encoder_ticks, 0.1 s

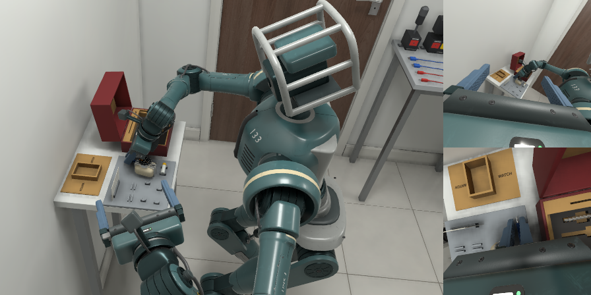R joints 76 20 -74 108 -128 99 76, 481 -24 25, 47 2 -88, 5 -100 0, 12. L joints 11 73 43 98 -39 84 -27, 351 383 347, 46 -88 -13, -88 -47 10, 110. Torso joints 251. Base. Camera 204 858 946, 0 -73 -68, -99 -9 9
2910,2277,1203,3281,595,3175,2916,12,2177,2880,2534,3167,1603,3001,1740,110,251,0,0,2048

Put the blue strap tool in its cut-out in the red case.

2910,2277,1203,3280,595,3175,2916,9,2177,2880,2534,3167,1603,3001,1740,110,251,0,0,2048
